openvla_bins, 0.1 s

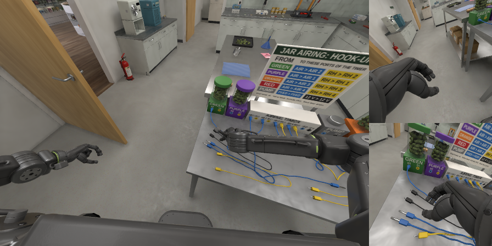R 199 73 638, -28 41 87, 66 -58 48, 21, tips 12 22 105, 20 56 105, 6 56 105, -8 34 55, -18 34 49. L -382 151 538, 37 59 72, 2 77 -64, 21, tips 12 -22 105, 20 -56 105, 6 -56 105, -8 -33 56, -18 -33 50. Base. Head 4 50. Camera 650, 0 -64 -77

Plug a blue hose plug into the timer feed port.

126 132 136 128 128 128 66 128 128 128 128 128 128 128 128 128 128 128 128 128 128 128 128 128 128 128 128 128 67 128 128 128 128 128 128 128 128 128 128 128 128 128 128 128 128 128 128 128 128
